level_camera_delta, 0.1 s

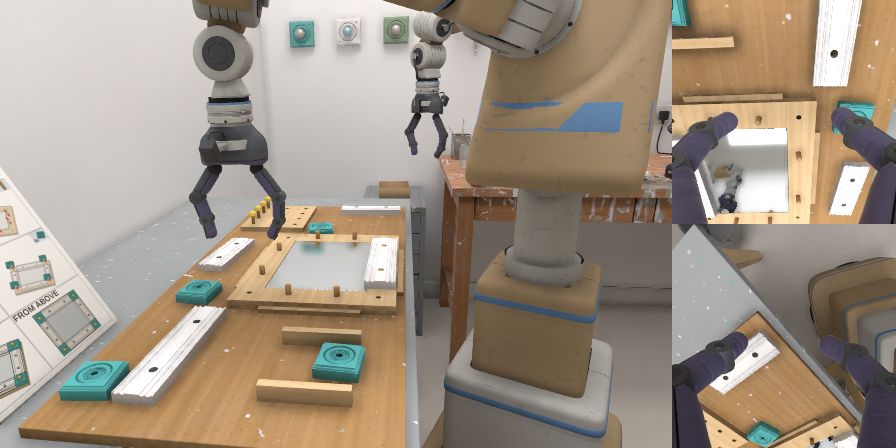R 230 203 1243, 0 100 0, 66 0 -75, 57, tips 0 -37 146, 0 36 147. L -141 209 642, 0 100 0, -99 0 13, 74, tips 0 46 146, 0 -45 146. Base. Camera 374, -1 30 95, 100 3 0

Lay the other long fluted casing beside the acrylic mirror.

R500500500t500500500i500500500 L478519479500501500495t500498500i500503500 B500500500
